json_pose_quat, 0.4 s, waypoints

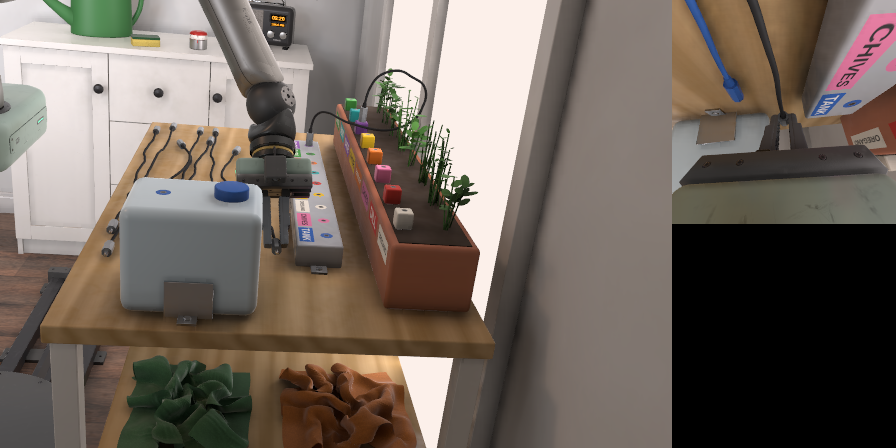R 580 -289 41, 8 -68 -73, 100 6 5, 13. Base. Camera 540 -1276 470, 12 92 -37, 99 -9 10
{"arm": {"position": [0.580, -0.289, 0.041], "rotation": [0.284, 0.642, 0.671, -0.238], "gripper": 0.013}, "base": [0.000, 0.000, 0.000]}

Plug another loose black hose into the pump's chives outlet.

{"arm": {"position": [0.581, -0.261, 0.082], "rotation": [0.253, 0.785, 0.555, -0.110], "gripper": 0.000}}
